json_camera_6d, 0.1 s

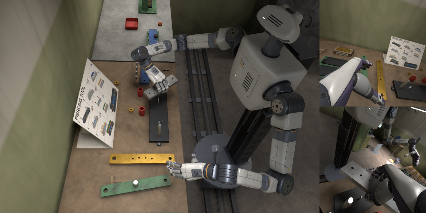R 9 -113 1408, 14 61 78, 73 47 -50, 50, tips 15 15 125, 21 81 126, 4 79 126, -13 78 121, -28 75 109. L 93 229 1083, -31 -18 93, 93 -26 25, 96, tips 15 12 123, 21 -106 124, 4 -106 125, -13 -107 122, -28 -104 102. Base. Camera 1219, 4 -61 -79
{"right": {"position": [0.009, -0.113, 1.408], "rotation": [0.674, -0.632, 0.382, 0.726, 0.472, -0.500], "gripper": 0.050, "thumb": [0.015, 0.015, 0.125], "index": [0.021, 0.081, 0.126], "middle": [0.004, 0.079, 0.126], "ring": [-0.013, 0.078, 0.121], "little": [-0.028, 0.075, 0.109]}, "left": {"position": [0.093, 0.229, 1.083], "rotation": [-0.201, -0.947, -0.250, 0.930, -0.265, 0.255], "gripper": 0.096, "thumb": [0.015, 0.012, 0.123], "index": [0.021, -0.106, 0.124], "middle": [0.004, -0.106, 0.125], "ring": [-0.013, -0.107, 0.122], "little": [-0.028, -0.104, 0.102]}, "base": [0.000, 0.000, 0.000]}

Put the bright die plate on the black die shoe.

{"right": {"position": [0.008, -0.104, 1.396], "rotation": [0.550, -0.706, 0.447, 0.823, 0.369, -0.432], "gripper": 0.035, "thumb": [0.017, 0.045, 0.117], "index": [0.021, 0.065, 0.124], "middle": [0.004, 0.068, 0.123], "ring": [-0.013, 0.074, 0.121], "little": [-0.028, 0.075, 0.109]}, "left": {"position": [0.094, 0.229, 1.082], "rotation": [-0.200, -0.947, -0.250, 0.930, -0.264, 0.256], "gripper": 0.096, "thumb": [0.015, 0.012, 0.123], "index": [0.021, -0.106, 0.124], "middle": [0.004, -0.106, 0.125], "ring": [-0.013, -0.107, 0.122], "little": [-0.028, -0.104, 0.102]}, "base": [0.000, 0.000, 0.000]}
